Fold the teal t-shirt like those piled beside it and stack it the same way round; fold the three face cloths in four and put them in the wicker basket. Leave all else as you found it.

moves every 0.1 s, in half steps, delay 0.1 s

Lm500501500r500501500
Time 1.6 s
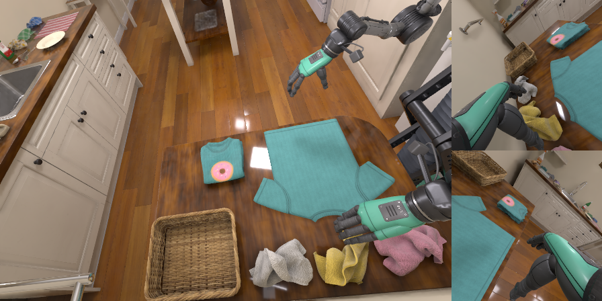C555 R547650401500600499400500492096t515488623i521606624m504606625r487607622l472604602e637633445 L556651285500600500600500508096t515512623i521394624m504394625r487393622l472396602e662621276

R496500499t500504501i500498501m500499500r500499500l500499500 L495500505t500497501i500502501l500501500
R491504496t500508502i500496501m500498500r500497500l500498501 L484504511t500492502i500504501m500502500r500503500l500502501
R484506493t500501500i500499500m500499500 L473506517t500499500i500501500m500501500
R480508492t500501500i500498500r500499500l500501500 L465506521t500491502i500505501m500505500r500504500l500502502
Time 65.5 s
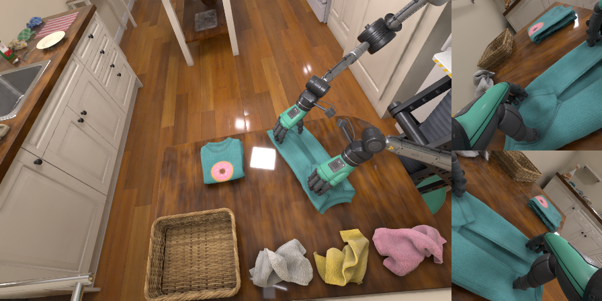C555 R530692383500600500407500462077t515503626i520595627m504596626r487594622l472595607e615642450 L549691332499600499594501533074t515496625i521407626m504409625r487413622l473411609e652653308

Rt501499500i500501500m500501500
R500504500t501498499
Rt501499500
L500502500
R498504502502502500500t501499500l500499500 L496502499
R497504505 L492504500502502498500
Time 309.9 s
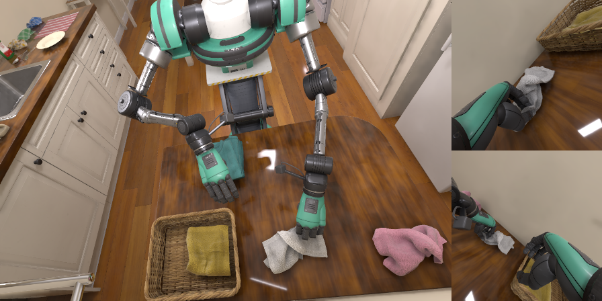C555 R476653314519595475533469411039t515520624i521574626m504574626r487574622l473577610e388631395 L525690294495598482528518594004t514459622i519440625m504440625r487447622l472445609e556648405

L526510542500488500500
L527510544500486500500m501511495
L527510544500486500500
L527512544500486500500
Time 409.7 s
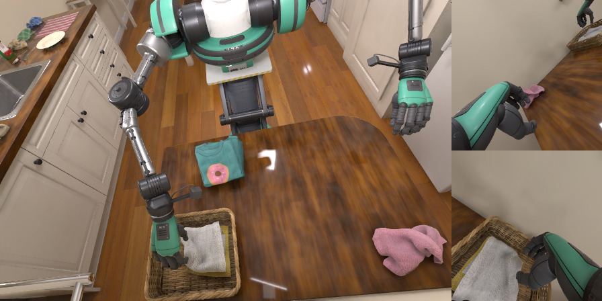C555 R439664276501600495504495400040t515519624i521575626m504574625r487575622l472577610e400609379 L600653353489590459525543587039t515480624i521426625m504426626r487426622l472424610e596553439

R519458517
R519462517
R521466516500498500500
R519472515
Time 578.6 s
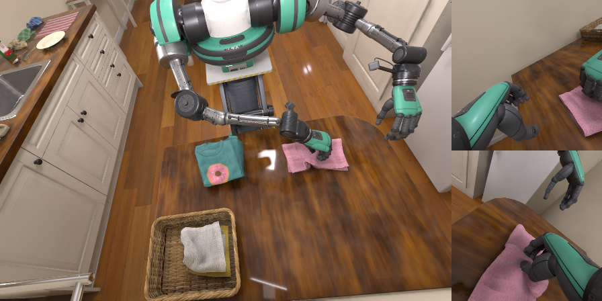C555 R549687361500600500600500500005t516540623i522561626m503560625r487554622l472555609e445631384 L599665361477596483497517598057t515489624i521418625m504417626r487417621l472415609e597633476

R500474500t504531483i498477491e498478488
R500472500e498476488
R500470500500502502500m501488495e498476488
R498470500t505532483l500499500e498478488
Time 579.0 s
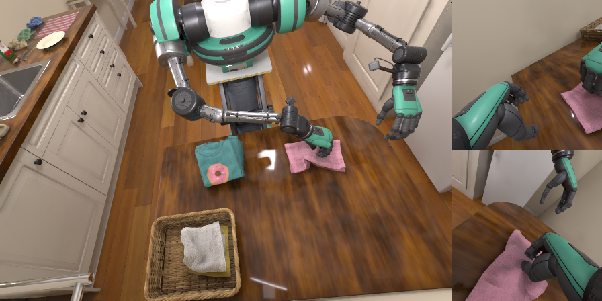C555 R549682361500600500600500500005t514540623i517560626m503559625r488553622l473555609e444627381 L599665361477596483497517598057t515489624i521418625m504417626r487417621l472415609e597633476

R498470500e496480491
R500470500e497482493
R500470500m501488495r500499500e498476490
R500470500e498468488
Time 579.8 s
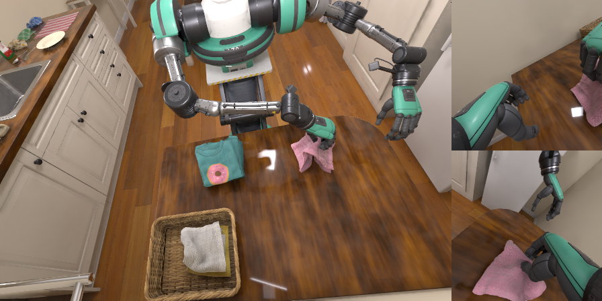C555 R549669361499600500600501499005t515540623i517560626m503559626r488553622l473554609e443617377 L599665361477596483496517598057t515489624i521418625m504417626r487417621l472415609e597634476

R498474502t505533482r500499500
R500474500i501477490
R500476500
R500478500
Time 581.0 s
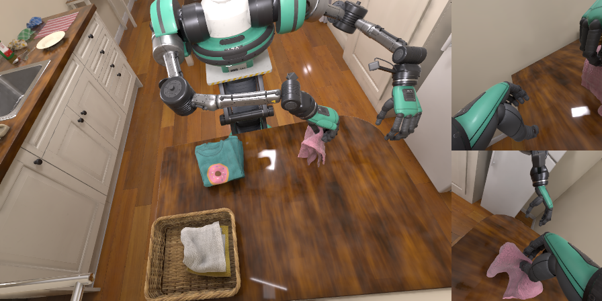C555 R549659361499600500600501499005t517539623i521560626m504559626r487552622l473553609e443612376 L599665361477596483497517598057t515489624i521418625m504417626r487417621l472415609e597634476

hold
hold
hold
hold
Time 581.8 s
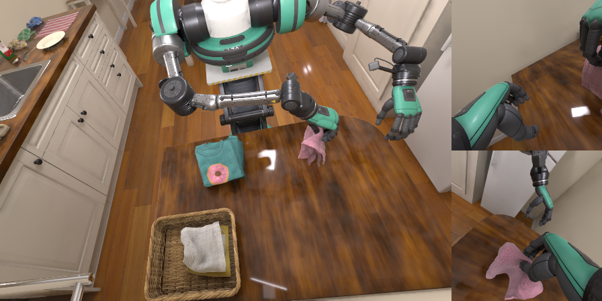C555 R549659361499600500600501499005t517539623i521560626m504559626r487552622l473553609e443612376 L599665361477596483497517598057t515489624i521418625m504417626r487417621l472415609e597634476

R490488492500506500500
R486484489500510500500
R485484487500512500500
R485482485500512500500
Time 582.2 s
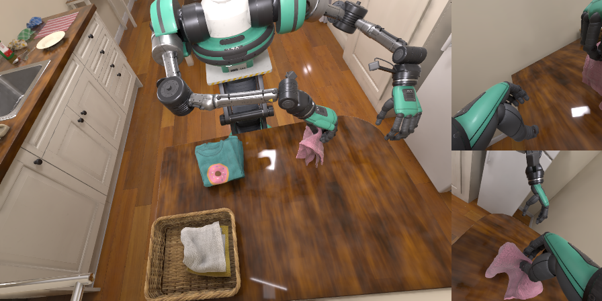C555 R547657359499600500600501494005t517539623i522559626m504559626r487552622l473553609e441611375 L599665361477596483497517598057t515489624i521418625m504417626r487417621l472415609e597634476

R485480485500512500500
R482480483498514500500
R480480481500514500500t504534482
R480480479500516500500
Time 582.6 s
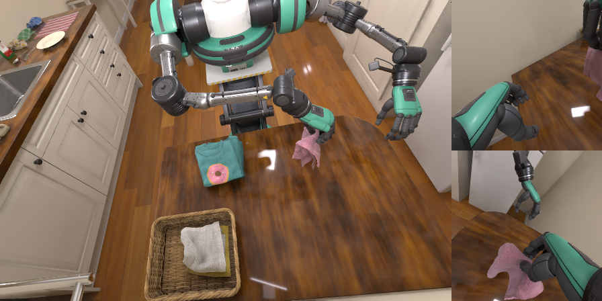C555 R543653356499600500599501484005t516539623i522559626m504559626r487552622l473553609e437609374 L599665361477596483497517598057t515489624i521418625m504417626r487417621l472415609e597634476

R478478480500516500500r500499500
R478476480500518500500m500487494e479480496
R475478476500518500500i498477490
R475480476500518500500
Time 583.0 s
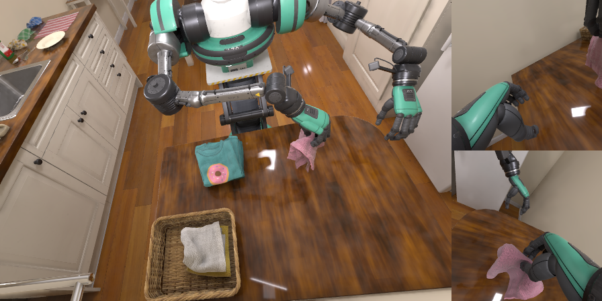C555 R539648351500600500596500472005t515539623i522559626m503559626r487552622l473553609e433606373 L599665361477596483497517598057t515489624i521418625m504417626r487417621l472415609e597633476

R473480475500520500500
R473480475500520500500
R470484473500520500500
R468484472500520500500
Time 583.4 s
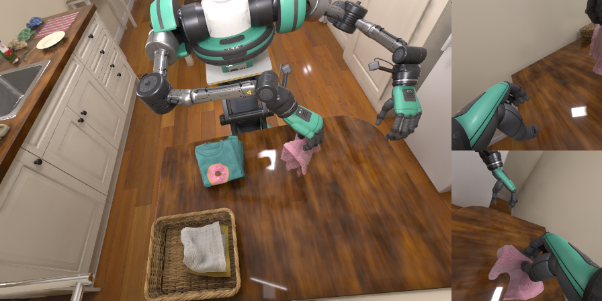C555 R533644346500600500591500459005t514539623i521558626m503559626r487552622l473553609e429604373 L599665361477596483497517598057t515489624i521418625m504417626r487417621l472415609e597633476

R466484472500520500500
R466484472498518500500r500498499
R466486470500518500500
R463486468500520500500t507535482
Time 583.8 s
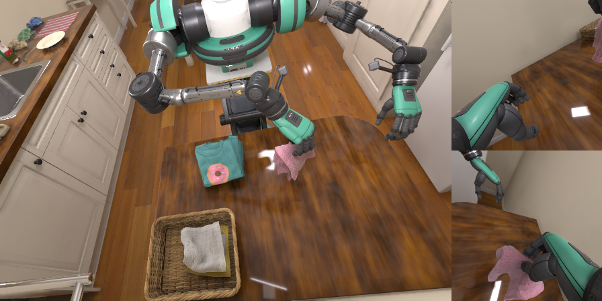C555 R526641339500600500585500447005t513539623i521558626m503559626r487552622l473553609e424602373 L599665361477596483497517598057t515489624i521418625m504417626r487417621l472415609e597633476

R463486468500520500500
R461484469500520500500m502486494e480484500
R461484467500520500500l500499500
R459486467500520500500i498478490
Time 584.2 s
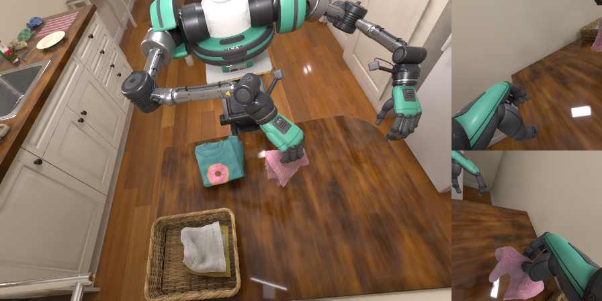C555 R518638332500600500576500435005t512539623i521557626m503560627r487552622l473553609e419600373 L599665361477596483496517598057t515489624i521418625m504417626r487417621l472415609e597634476

R459486467500520500500
R457488468500520502500t508536481
R457488466498520500500
R457488466498520500500i496480491
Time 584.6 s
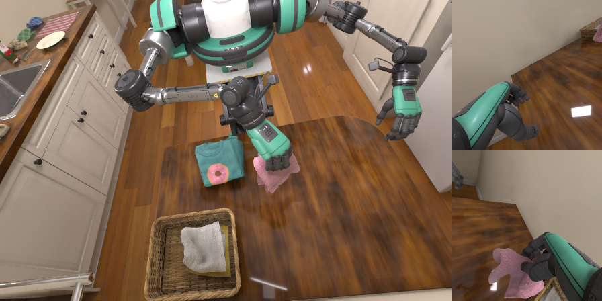C555 R509636325499600500566501424004t512539624i524556625m504560627r487552622l473552609e414598374 L599665361477596483497517598057t515489624i521418625m504417626r487417621l472415609e597634476

R457490466500520500500
R457492466500520500500m500485493r501498500
R457492466500520500500e483490505
R459492465500522500500e487488505
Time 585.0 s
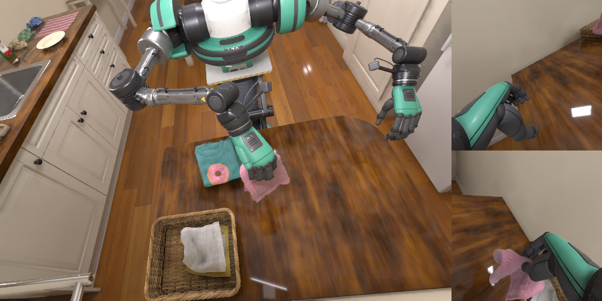C555 R500634318500600500554500416004t511539624i522555625m504560627r487552622l473552609e410598375 L599665361477596483497517598057t515489624i521418625m504417626r487417621l472415609e597634476

R457494468500522500500i498480491
R457498468500520502500r500498499
R459498465500518500500
R459498465500516500500m502485493
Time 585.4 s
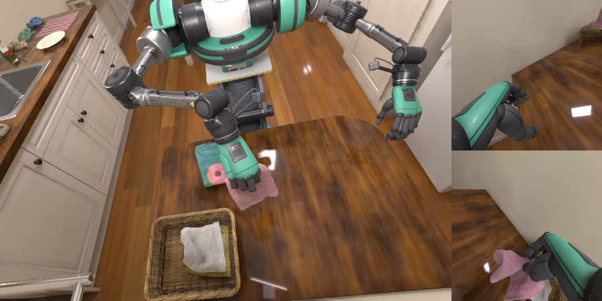C555 R491633311499600500540501409004t508538623i517555625m503560627r487552622l473552609e408596375 L599665361477596483497517598057t515489624i521418625m504417626r487417621l472415609e597633476

R459500467500514500500
R461500469500512500500
R461500467500512500500
R461500467500512500500
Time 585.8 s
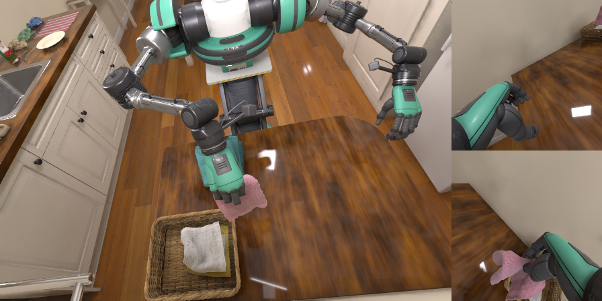C555 R482633304500600501531501405004t508538623i517555625m503560627r487552622l473552609e406596376 L599665361477596483497517598057t515489624i521418625m504417626r487417621l472415609e597633476

R461500469500512500500t512537481
R461500469498512500500
R464500470498510500500e494494501
R464502470500510500500e500492498
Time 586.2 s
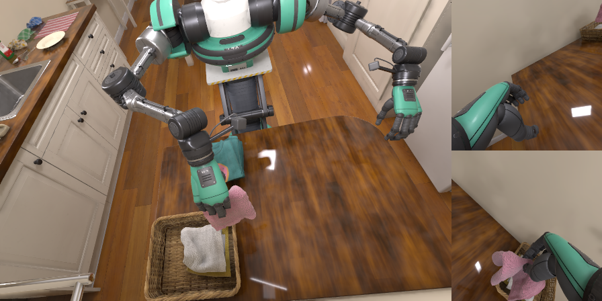C555 R474634297500600500523500403004t507538623i517555625m504560627r487552622l473552609e405596376 L599665361477596483496517598057t515489624i521418625m504417626r487417621l472415609e597633476

R464502472500510500500
R466500474500510500500
R466502474500510500500
R467500476500510500500
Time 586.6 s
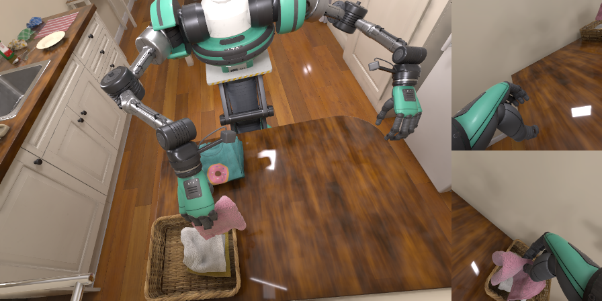C555 R467634291500600501516501401004t507538623i517554625m504560627r487552622l473552609e404596377 L599665361477596483497517598057t515489624i521418625m504417626r487417621l472415609e597634476

R469502477500510500500
R470502479498508500500
R472502481498506500500
R470502481500506500500
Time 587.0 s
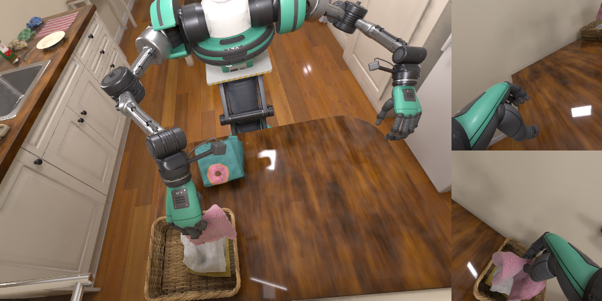C555 R460635286500600500510500400004t506538623i517554625m504560627r487552622l473552609e404596376 L599665361477596483497517598057t515489624i521418625m504417626r487417621l472415609e597634476

R472504483
R475506485500504500500
R477508486500504500500
R477508486500504500500
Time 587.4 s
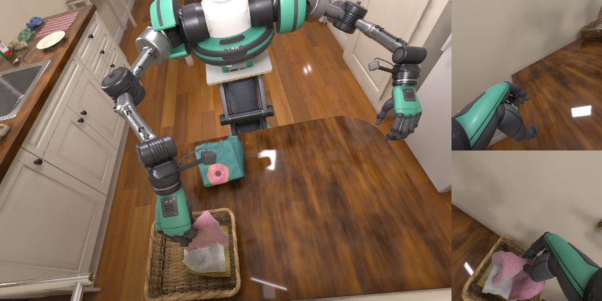C555 R454636282500600500506500400004t506538623i517554625m504560627r487552622l473552609e404596376 L599665361477596483497517598057t515489624i521418625m504417626r487417621l472415609e597634476

R479506488
R482504489500502500500
R484504493500504500500
R491502496
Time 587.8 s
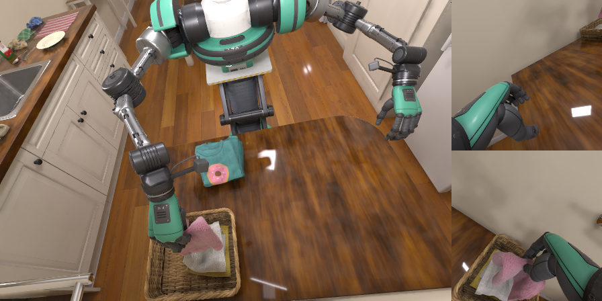C555 R450638280500600501505501400004t506538623i517554625m504560627r487552622l473552609e404597376 L599665361477596483497517598057t515489624i521418625m504417626r487417621l472415609e597634476

hold
hold
hold
hold
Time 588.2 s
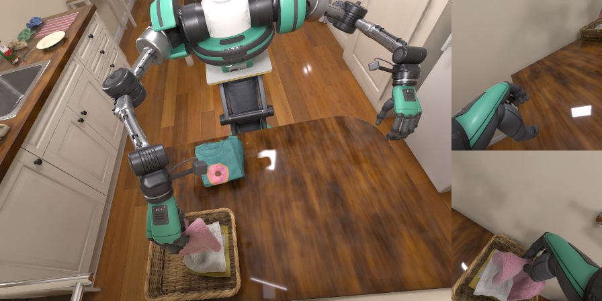C555 R449638279500600501504501400004t506538623i517554625m504560627r487552622l473552609e405597376 L599665361477596483497517598057t515489624i521418625m504417626r487417621l472415609e597634476

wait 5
R498504502
R498508502
R501512504
R501514504
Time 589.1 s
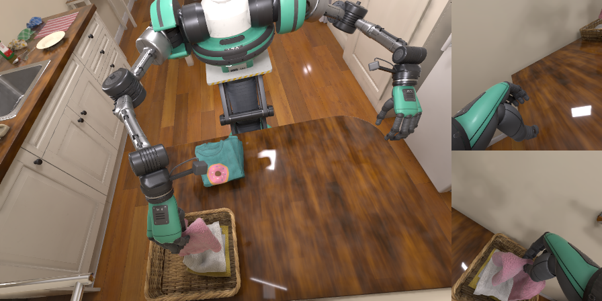C555 R449639279500600501504501400004t506538623i517554625m504560627r487552622l473552609e404598377 L599665361477596483497517598057t515489624i521418625m504417626r487417621l472415609e597634476

R499516506
R500518508
R500518510e487502507
R498518511498500500500
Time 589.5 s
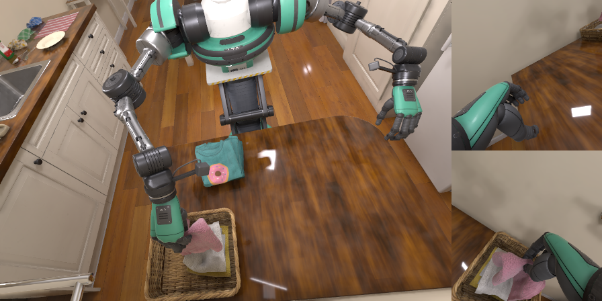C555 R449642281500600500504500400003t506538623i517554625m504560627r487552622l473552609e403599377 L599665361477596483497517598057t515489624i521418625m504417626r487417621l472415609e597634476

R498516513
R499518515
R499518516
R499516518
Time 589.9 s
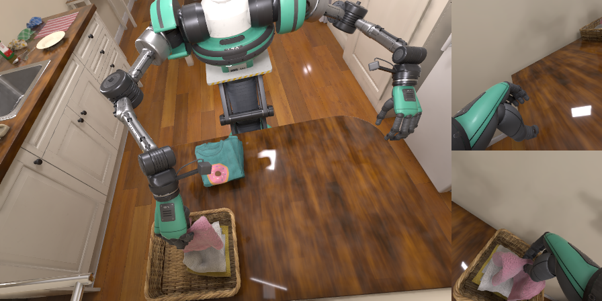C555 R449646283500600500504500400003t506539623i517554625m504560627r487552622l473552609e400600378 L599665361477596483497517598057t515489624i521418625m504417626r487417621l472415609e597634476

R498514521
R498512523
R496510523
R498508523
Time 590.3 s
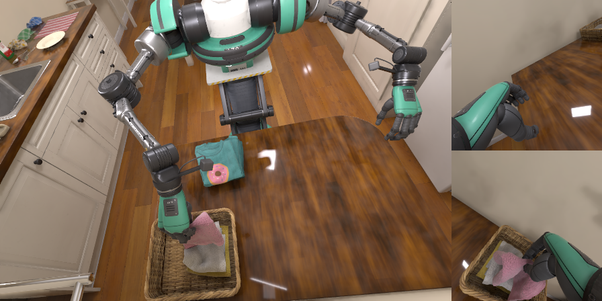C555 R449649287500600500504500400003t506539623i517554625m504560627r487552622l473552609e396602380 L599665361477596483497517598057t515489624i521418625m504417626r487417621l472415609e597634476

R498506523
R500506522
R498506521
R498504519
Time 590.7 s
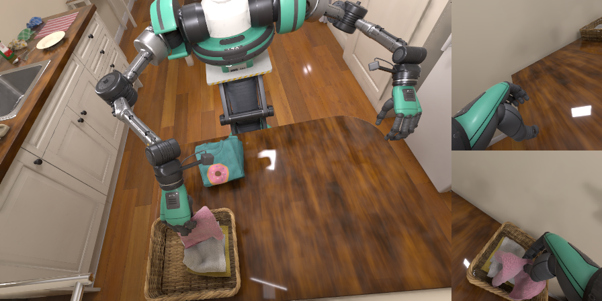C555 R449651292500600500504500400003t506539623i517554625m504560627r487552622l473552609e392603382 L599665361477596483497517598057t515489624i521418625m504417626r487417621l472415609e597634476

R499502516
R499502515
R499502515
R498502511
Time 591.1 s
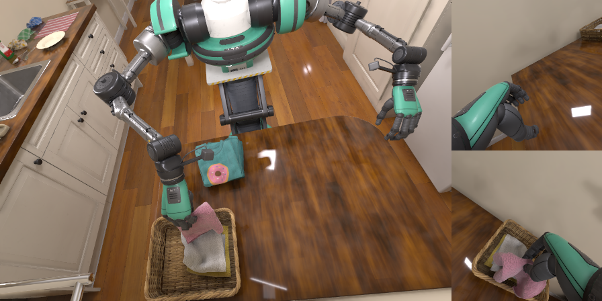C555 R448652296500600500504500400003t506539623i517554625m504560627r487552622l473552609e389604384 L599665361477596483497517598057t515489624i521418625m504417626r487417621l472415609e597634476

R499500506
hold
hold
hold
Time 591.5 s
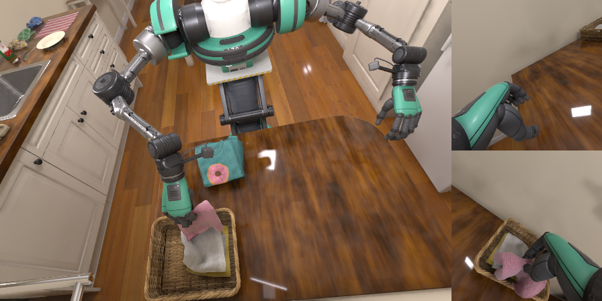C555 R448652297500600500504500400003t506539623i517554625m504560627r487552622l473552609e388604385 L599665361477596483497517598057t515489624i521418625m504417626r487417621l472415609e597634476

hold
hold
hold
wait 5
R500506500
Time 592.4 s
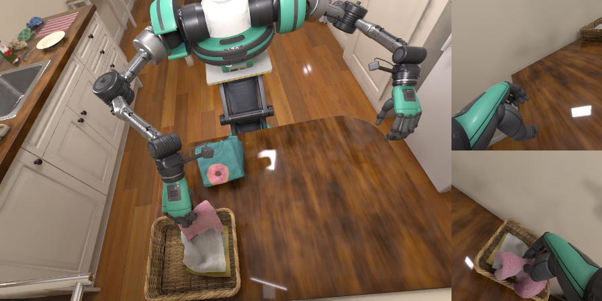C555 R448652297500600500504500400003t506539623i517554625m504560627r487552622l473552609e388604385 L599665361477596483497517598057t515489624i521418625m504417626r487417621l472415609e597634476

R502512502
R502514502
R502514500e504498497
R502514491
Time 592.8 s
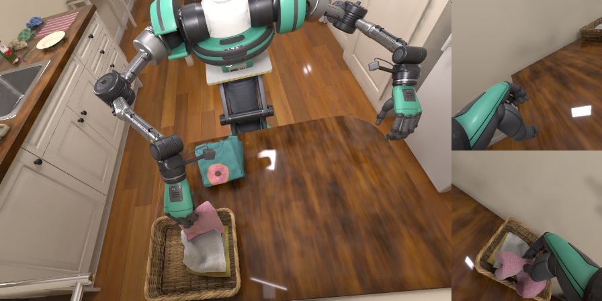C555 R449655297500600500504500400003t506539623i517554625m504560627r487552622l473552609e389605385 L599665361477596483497517598057t515489624i521418625m504417626r487417621l472415609e597634476

R501512484
R502512479
R501510475
R501508473
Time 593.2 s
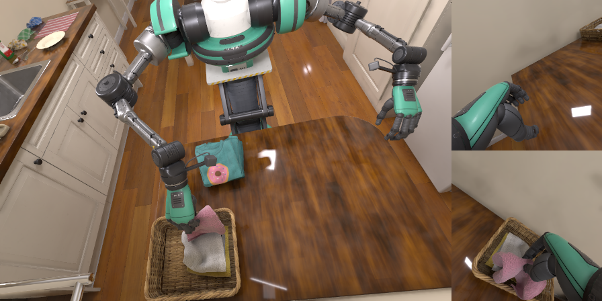C555 R449657294500600500504500400003t506539623i517554625m504560627r487552622l473552609e391605383 L599665361477596483497517598057t515489624i521418625m504417626r487417621l472415609e597633476

R501508473
R501508473
R501508475
R501506475
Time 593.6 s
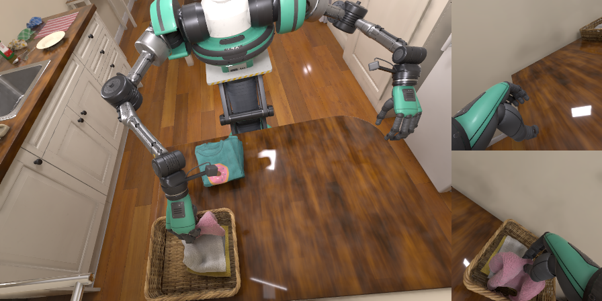C555 R449659288500600500504500400003t506539623i517554625m504560627r487552622l473552609e396606381 L599665361477596483496517598057t515489624i521418625m504417626r487417621l472415609e597633476

R501508475
R500508478
R500508480
R501508482
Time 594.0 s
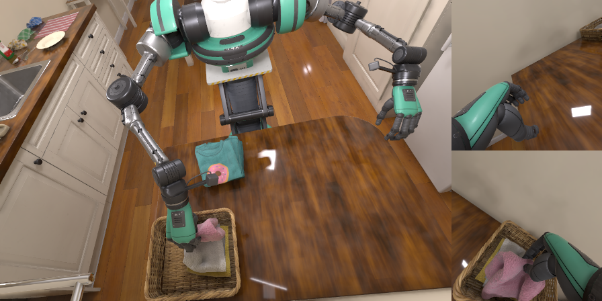C555 R449661283500600500504500400003t506539623i517554625m504560627r487552622l473552609e400607379 L599665361477596483497517598057t515489624i521418625m504417626r487417621l472415609e597633476

R501508484500500500500
R501506485
R500504488
R501502494
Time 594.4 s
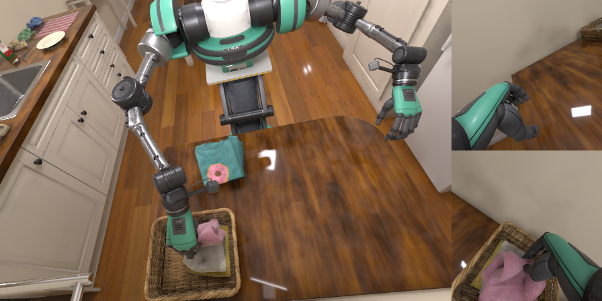C555 R449663280500600500504500400003t506539623i517554625m504560627r487552622l473552609e404607377 L599665361477596483497517598057t515489624i521418625m504417626r487417621l472415609e597633476

hold
R500500500
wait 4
R499500496
R498504492
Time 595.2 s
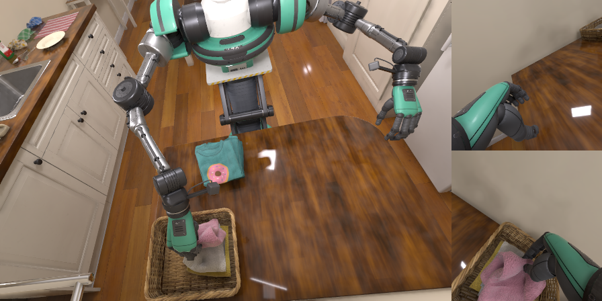C555 R450663279500600500504500400003t506539623i517554625m504560627r487552622l473552609e406608377 L599665361477596483497517598057t515489624i521418625m504417626r487417621l472415609e597633476

R500506490498500500500
R502508487496500499500
R501508485496502499500
R501510484496502499500
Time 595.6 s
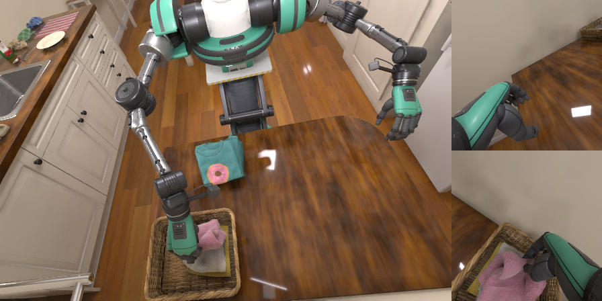C555 R450665277500600499504499400003t506539623i517554625m504560627r487552622l473552609e408608377 L599665361477596483497517598057t515489624i521418625m504417626r487417621l472415609e597633476

R501510482494500501500
R501512482494500501500
R501512482494500501500
R502512481494500499500
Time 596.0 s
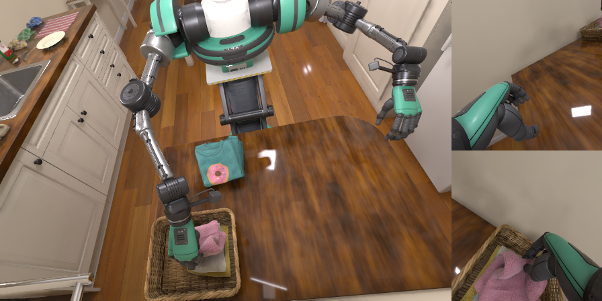C555 R450667273500600495503495400003t506539623i517554625m504560627r487552622l473552609e411610376 L599665361477596483497517598057t515489624i521418625m504417626r487417621l472415609e597633476

R502512481494500499500
R502514481494500499500
R501514482
R501514485496502499500
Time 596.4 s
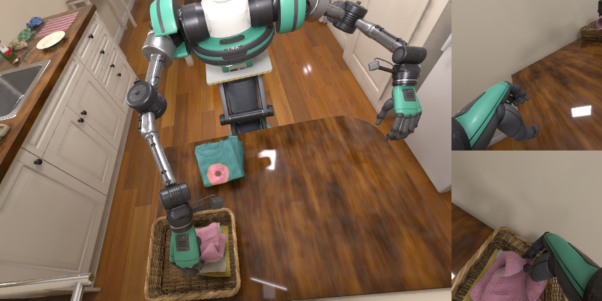C555 R450670269500600491504491400003t506539623i517554625m504560627r487552622l473552609e416611375 L599665361477596483497517598057t515489624i521418625m504417626r487417621l472415609e597633476

R502512487494502499500
R500512488494500501500
R500510490494500501500
R500508492
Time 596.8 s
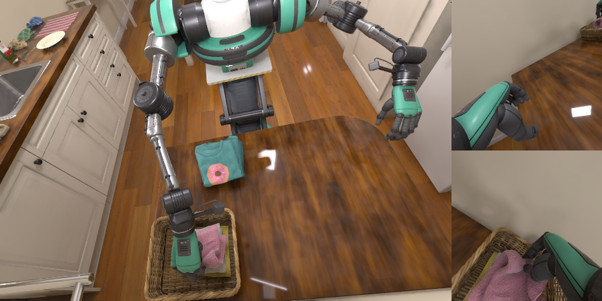C555 R450673266500599488503488401003t506539623i517554625m504560627r487552623l473552609e422612375 L599665361477596483497517598057t515489624i521418625m504417626r487417621l472415609e597633476

hold
hold
hold
R500502498498500498500
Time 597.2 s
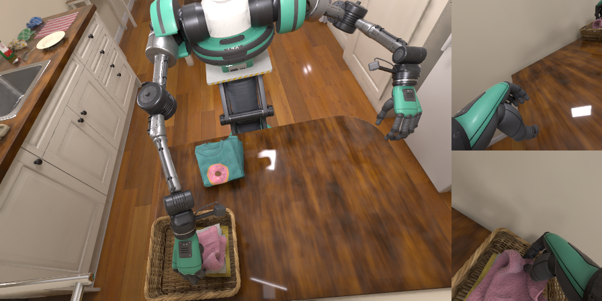C555 R451674265500599486503486401003t506539623i517554625m504560627r487553623l473552609e424613375 L599665361477596483497517598057t515489624i521418625m504417626r487417621l472415609e597633476

R501504494494500499500
R500506492492500500500
R503506493492498500500
R501506494494498499500
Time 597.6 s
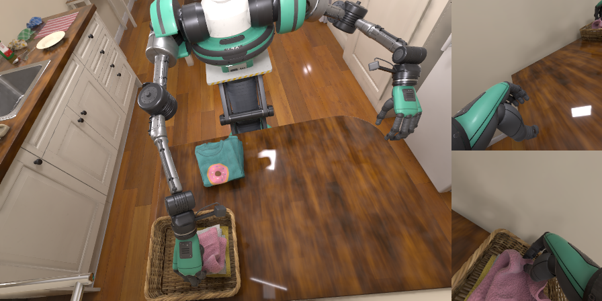C555 R451675263501598482503482402003t506539623i517555625m504560627r487553623l473552609e424614375 L599665361477596483497517598057t515489624i521418625m504417626r487417621l472415609e597633476

R501504494494500499500
R501502496
hold
hold
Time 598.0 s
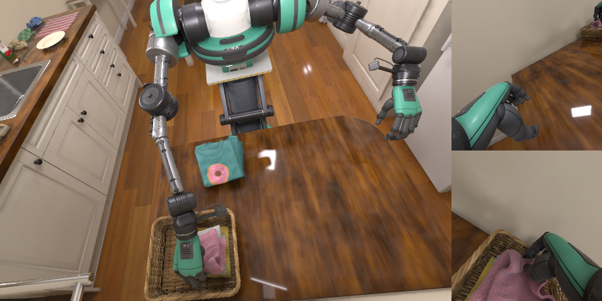C555 R451676262501598479504479402003t506539623i517555625m504560627r487553623l473552609e424615375 L599665361477596483497517598057t515489624i521418625m504417626r487417621l472415609e597633476

Rt513536482
Rt512531485i503483492m501486493r500498499l500501500
Rt511516495i503491496m501491496r500501499l500504500
R500500502t509501501i502500500m500495498r501504499l500505500
Rt507497501i498504501m500497498r501505499l500505500
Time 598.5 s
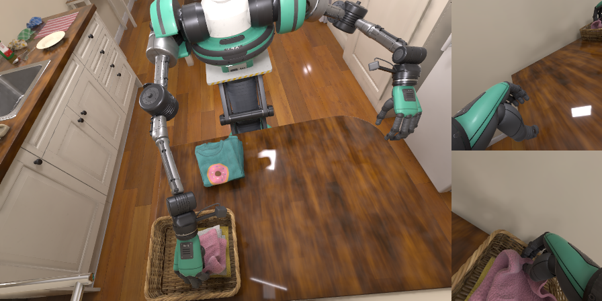C555 R451676262501598479504479402003t509539623i523554625m505561627r487553622l473554609e424615375 L599665361477596483497517598057t515489624i521418625m504417626r487417621l472415609e597633476

Rt508498501i498503501m500496498l500505500
Rt507500500i499501500m500495498r500501500l500502500
Rt505498500i499504499m500500498r500503500l500505500
hold
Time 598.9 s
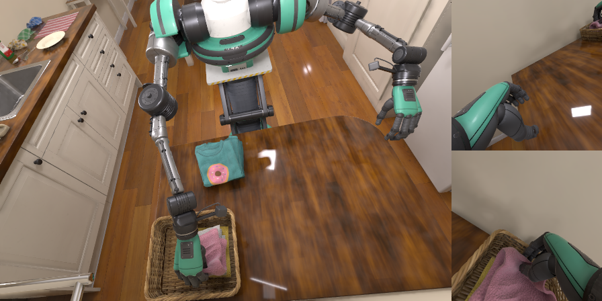C555 R451676263501598479504479402008t515535625i521558626m504557626r488557621l473559609e424615375 L599665361477596483497517598057t515489624i521418625m504417626r487417621l472415609e597633476

R498498500t503498499m500502499r500503500l500503500
Rt501498499m500502500r500502500l500502500
Rt500496499i500501500m500504501r500503500l500503500
R500498502t498497500r500503500
